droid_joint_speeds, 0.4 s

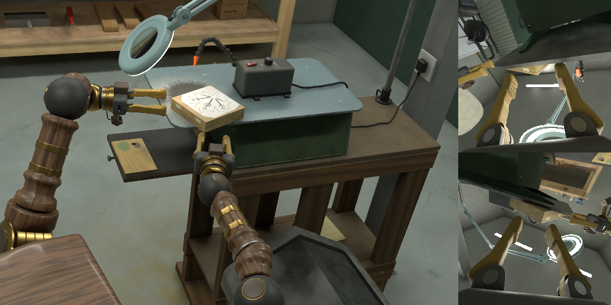R joints 113 -2 88 79 38 22 -104, 511 270 213, 50 86 -7, -86 51 2, 43. L joints 157 14 -57 101 104 -93 -125, 474 484 213, 89 -45 0, 45 89 0, 70. Torso joints 77. Camera -196 -766 1047, 49 67 -57, 85 -52 12

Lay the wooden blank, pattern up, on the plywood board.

[-0.04, -0.03, 0.02, -0.07, -0.08, -0.06, -0.03, 0.57, 0.00, 0.00, 0.00, 0.00, 0.00, 0.00, 0.00, 0.30, 0.000]
